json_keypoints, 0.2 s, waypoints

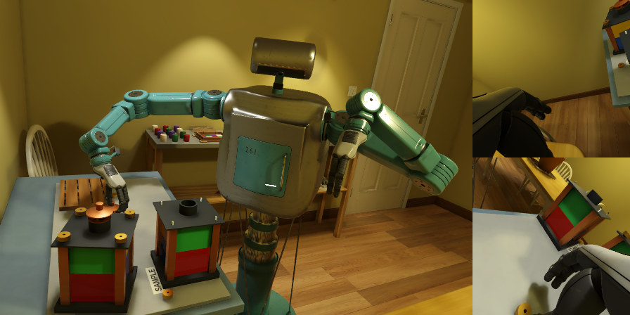R 456 -369 869, 0 0 -100, 26 96 0, 49, tips 15 14 125, 24 79 125, 7 79 126. L 379 285 1100, 0 0 -100, -100 0 0, 96, tips 15 12 123, 21 -106 124, 4 -106 125. Base. Camera 1226 361 1384, -88 -37 -29, -42 90 11
{"right": {"points": [456.1, -369.5, 988.7, 446.5, -402.6, 868.6, 464.7, -335.8, 868.7], "thumb": [15.3, 14.5, 124.5], "index": [24.1, 78.6, 125.4], "middle": [6.6, 78.9, 125.7]}, "left": {"points": [379.2, 285.3, 1219.8, 321.0, 285.3, 1099.8, 437.0, 285.3, 1099.7], "thumb": [15.1, 12.0, 123.1], "index": [21.2, -105.7, 124.2], "middle": [4.1, -106.2, 125.3]}, "base": [0.0, 0.0, 0.000]}

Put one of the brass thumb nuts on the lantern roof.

{"right": {"points": [454.8, -373.8, 959.7, 445.1, -407.7, 839.8, 463.5, -340.5, 839.6], "thumb": [15.2, 14.6, 124.5], "index": [24.2, 78.5, 125.4]}, "left": {"points": [379.3, 285.4, 1219.7, 321.1, 285.4, 1099.8, 437.1, 285.3, 1099.7]}}
